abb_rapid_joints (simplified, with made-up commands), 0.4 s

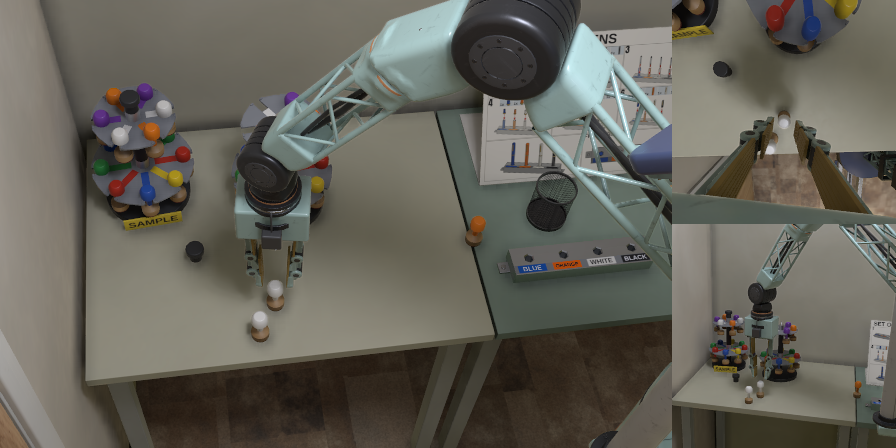R joints -60 45 102 0 33 70, 427 678 895, 0 0 -100, -17 -98 0, 42. Torso joints 142. Camera -424 761 2296, 55 -12 -82, -15 -99 5
MoveAbsJ [-59.6,44.7,101.8,-0.1,33.5,69.8], v10, fine, tool0;
g_MoveTo 41.5;
Set_torso [142.5];

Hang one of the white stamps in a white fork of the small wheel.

MoveAbsJ [-59.6,46.8,102.1,-0.1,31.1,69.7], v80, fine, tool0;
g_MoveTo 41.4;
